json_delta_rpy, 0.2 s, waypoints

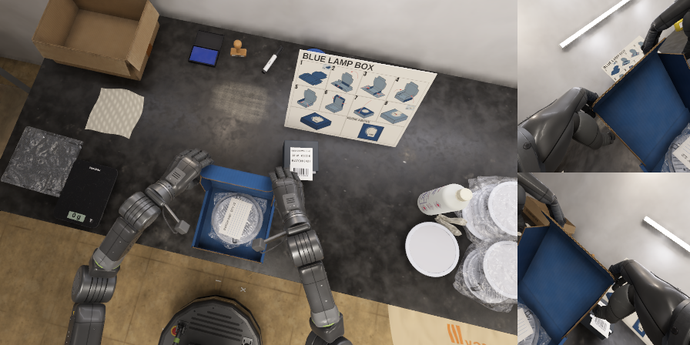R 735 -118 249, 36 23 -90, 83 36 42, 42, tips 14 17 124, 21 74 125, 4 75 125, -13 75 121, -27 76 110. L 732 88 248, 37 -21 -90, -85 33 -42, 42, tips 14 -18 125, 21 -75 126, 4 -74 126, -13 -75 121, -28 -77 109. Base. Camera 564 -107 1113, 22 5 -97, 23 -97 0

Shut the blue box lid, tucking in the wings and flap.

{"right": {"position": {"x": 0.1, "y": 0.4, "z": 0.7}, "rotation": {"roll": 0.1, "pitch": 0.0, "yaw": -0.2}, "grip": 0.24, "thumb": {"thumb_x": 2.0, "thumb_y": 11.0, "thumb_z": -1.0}, "index": {"index_x": 0.0, "index_y": -6.0, "index_z": 0.0}, "middle": {"middle_x": 0.0, "middle_y": -1.9, "middle_z": -1.0}, "ring": {"ring_x": 0.0, "ring_y": -6.0, "ring_z": 0.0}, "little": {"little_x": 0.0, "little_y": -6.0, "little_z": 0.0}}, "left": {"position": {"x": -0.6, "y": -0.7, "z": -0.3}, "rotation": {"roll": -0.1, "pitch": -0.1, "yaw": 0.1}, "grip": 0.39, "thumb": {"thumb_x": 3.7, "thumb_y": -3.7, "thumb_z": -0.8}, "index": {"index_x": -1.0, "index_y": 1.1, "index_z": -1.0}, "middle": {"middle_x": 0.0, "middle_y": -0.1, "middle_z": 0.0}, "little": {"little_x": 0.1, "little_y": 0.6, "little_z": 0.0}}}
